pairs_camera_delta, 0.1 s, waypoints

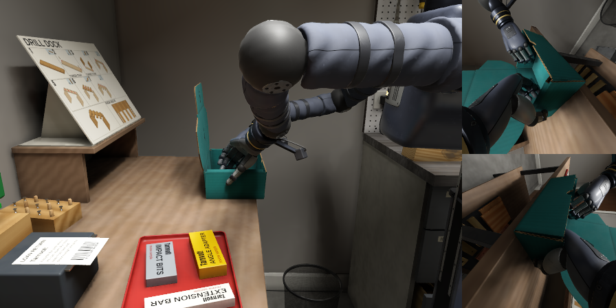R -4 36 1117, -72 64 28, -8 32 -94, 6, tips 12 36 124, 21 56 124, 4 58 124, -13 57 121, -28 59 109. L -2 64 903, -58 79 21, 1 26 -97, 37, tips 14 -22 124, 21 -73 125, 4 -75 125, -13 -72 122, -28 -74 109. Base. Camera 339, 0 -96 -27

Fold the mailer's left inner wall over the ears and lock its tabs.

R: position x=+0 y=+10 z=+4 rotation rx=+0.1 ry=-0.7 rz=+1.5 grip=-5 thumb thumb_x=+4 thumb_y=+14 thumb_z=-5 index index_x=+0 index_y=-5 index_z=-2 middle middle_x=+0 middle_y=-2 middle_z=-1 ring ring_x=+1 ring_y=-2 ring_z=-1 little little_x=+0 little_y=+0 little_z=+0 | L: position x=-2 y=+10 z=+0 rotation rx=-1.5 ry=-1.7 rz=+7.0 grip=-19 thumb thumb_x=+2 thumb_y=-14 thumb_z=-2 index index_x=+0 index_y=+7 index_z=-1 middle middle_x=+0 middle_y=+5 middle_z=+0 ring ring_x=+0 ring_y=+2 ring_z=+0 little little_x=+0 little_y=+3 little_z=+0 | base forward=+0 left=+0 turn_left=+0.0
